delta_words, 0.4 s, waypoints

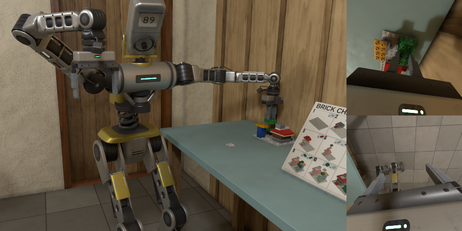R -230 153 945, 0 100 0, -84 0 -55, 110. L 523 393 1649, -1 100 0, 90 1 44, 25. Base. Camera 497, 0 23 97, 100 -1 0

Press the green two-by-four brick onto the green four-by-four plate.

R right 0 L right 7 down 21 away 6 cw 1 tipright 1 close 25 B500500500
